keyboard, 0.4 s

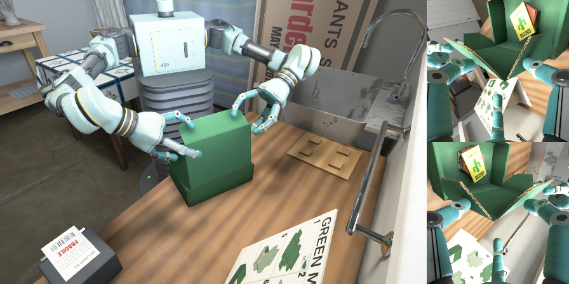R -70 374 486, 71 62 33, 67 -74 -3, 91, tips 0 -55 147, 46 26 147, -46 26 147. L 98 372 582, -65 62 -44, 32 75 58, 82, tips 0 52 147, 41 -24 147, -41 -24 147. Base. Camera 1362, 0 60 80, 100 0 0

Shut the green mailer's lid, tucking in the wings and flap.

R> d2 f6 w11 k5 q1 j4 x61 thumb 0 25 -4 index -35 -20 -8 middle 35 -20 -8 L> a10 f6 w3 i1 e1 l6 z4 thumb 0 3 0 index 2 -1 0 middle -2 -2 0
